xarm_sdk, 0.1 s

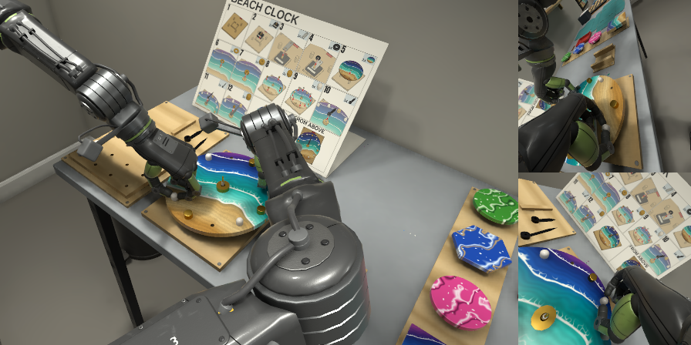R 584 66 37, 0 0 -100, 82 57 0, 8, tips 18 31 106, 18 63 108, 7 44 74, -10 40 66, -21 39 60. L 407 119 39, 0 1 -100, -68 73 1, 2, tips 18 -34 106, 19 -57 108, 6 -45 63, -10 -43 56, -22 -42 51. Base. Camera 204 -349 571, 48 56 -68, 79 -61 6
right.set_servo_cartesian([583.7, 65.6, 37.2, -179.8, 0.1, 124.8])
right.set_gripper_position(67)
right.move_thumb(17.9, 30.8, 106.3)
right.move_index(17.8, 63.2, 108.0)
right.move_middle(6.6, 43.7, 73.6)
right.move_ring(-9.7, 40.0, 66.0)
right.move_little(-21.5, 38.9, 59.9)
left.set_servo_cartesian([407.1, 118.6, 39.2, 179.5, 0.2, -136.9])
left.set_gripper_position(17)
left.move_thumb(17.9, -34.3, 105.7)
left.move_index(18.9, -57.4, 107.8)
left.move_middle(6.4, -45.2, 63.0)
left.move_ring(-9.7, -42.6, 55.6)
left.move_little(-21.9, -41.7, 50.6)
base.move(0.0, 0.0, 0.0)

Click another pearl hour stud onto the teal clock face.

right.set_servo_cartesian([583.7, 65.5, 37.2, -179.8, 0.1, 124.8])
right.set_gripper_position(8)
right.move_thumb(17.9, 35.8, 106.3)
right.move_index(18.8, 58.2, 108.0)
right.move_middle(6.6, 43.7, 72.9)
right.move_ring(-9.8, 40.2, 65.3)
right.move_little(-21.3, 38.9, 59.9)
left.set_servo_cartesian([407.3, 118.7, 39.1, 179.5, 0.2, -136.9])
left.set_gripper_position(0)
left.move_thumb(17.7, -37.5, 103.4)
left.move_index(19.6, -52.9, 105.6)
left.move_middle(6.4, -44.4, 62.6)
left.move_ring(-9.9, -42.1, 56.1)
left.move_little(-21.5, -41.7, 50.6)
